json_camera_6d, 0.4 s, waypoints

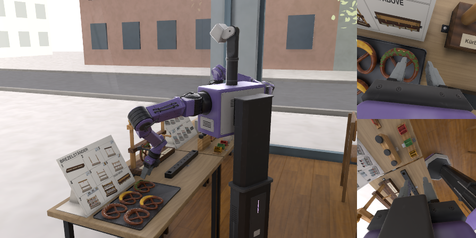R 266 -110 2149, 1 97 24, 79 14 -59, 35. L -184 310 1781, -37 87 32, 38 -17 91, 50. Base. Camera 792, -1 -97 -24
{"right": {"position": [0.266, -0.110, 2.149], "rotation": [0.610, -0.197, 0.768, 0.792, 0.136, -0.595], "gripper": 0.035}, "left": {"position": [-0.184, 0.310, 1.781], "rotation": [-0.846, -0.459, 0.272, 0.383, -0.166, 0.909], "gripper": 0.050}, "base": [0.000, 0.000, 0.000]}

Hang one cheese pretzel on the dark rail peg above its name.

{"right": {"position": [0.266, -0.110, 2.149], "rotation": [0.610, -0.198, 0.767, 0.792, 0.137, -0.594], "gripper": 0.035}, "left": {"position": [-0.151, 0.345, 1.623], "rotation": [-0.914, -0.034, 0.405, 0.403, -0.199, 0.893], "gripper": 0.050}, "base": [0.000, 0.000, 0.000]}
